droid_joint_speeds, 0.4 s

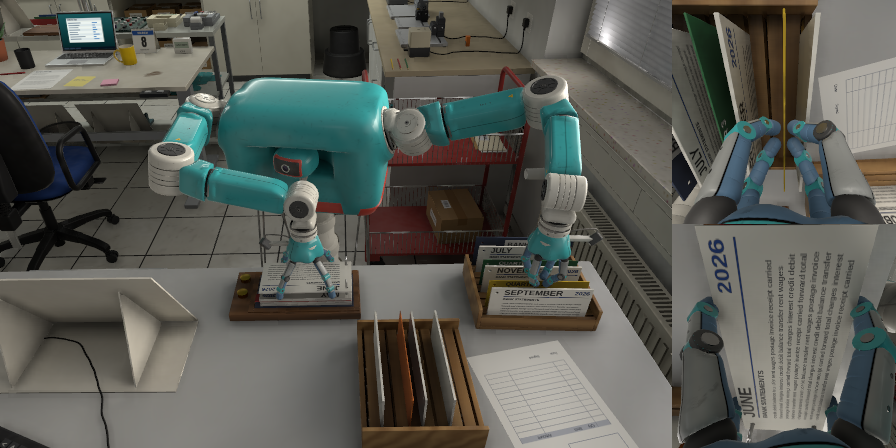R joints 100 14 -84 90 -89 79 130, 377 72 805, 4 1 -100, -83 56 -3, 126, tips 0 -81 118, 82 0 117, 0 81 117, -83 0 116. L joints 56 111 -64 101 -72 74 57, 358 582 865, 1 0 -100, 60 80 0, 15, tips 0 15 123, 14 0 123, 0 -14 123, -14 0 123. Torso joints 322. Base. Camera 1230 325 1583, -80 -17 -57, -19 98 -2

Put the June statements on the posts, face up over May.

[-0.04, -0.02, -0.03, -0.02, -0.04, -0.03, 0.00, 0.00, 0.000, 0.000, 0.000, 0.000, 0.000, 0.000, 0.000, 0.000, 0.000, 0.000, 0.000, 0.000, -0.02, -0.02, -0.02, 0.00, -0.02, -0.04, 0.01, 0.88, 0.000, 0.000, 0.000, 0.000, 0.000, 0.000, 0.000, 0.000, 0.000, 0.000, 0.000, 0.000, 0.000, 0.000, 0.000, 0.000]
